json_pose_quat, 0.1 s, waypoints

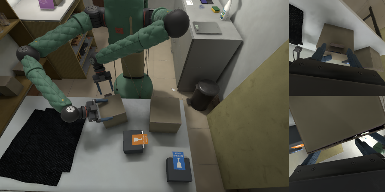R 788 -48 894, -41 81 -42, -91 -38 15, 110. L 653 -82 898, 54 23 -81, -38 92 0, 67. Base. Camera 1210 181 1657, -57 -1 -82, -4 100 1
{"right": {"position": [0.788, -0.048, 0.894], "rotation": [0.243, -0.677, 0.501, 0.481], "gripper": 0.110}, "left": {"position": [0.653, -0.082, 0.898], "rotation": [0.304, -0.184, 0.933, 0.061], "gripper": 0.067}, "base": [0.000, 0.000, 0.000]}

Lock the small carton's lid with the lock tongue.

{"right": {"position": [0.787, -0.047, 0.892], "rotation": [0.257, -0.684, 0.493, 0.473]}, "left": {"position": [0.641, -0.088, 0.898], "rotation": [0.256, -0.188, 0.947, 0.049], "gripper": 0.028}}
